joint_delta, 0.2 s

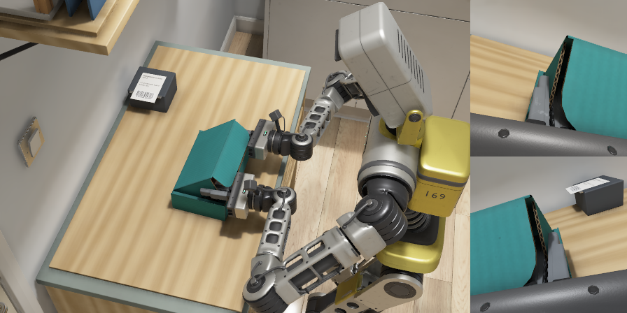R joints 36 32 -75 122 -40 -84 84, 477 -96 114, 99 -6 -10, -7 -100 -5, 2. L joints 56 38 -96 123 -32 -89 100, 482 109 112, 99 2 -10, 2 -100 6, 2. Torso joints 414. Base. Camera 146 1031 1452, 17 -61 -78, -96 -27 0

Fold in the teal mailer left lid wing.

R500499500499502499500499 L500499501498501501499514 B500500500
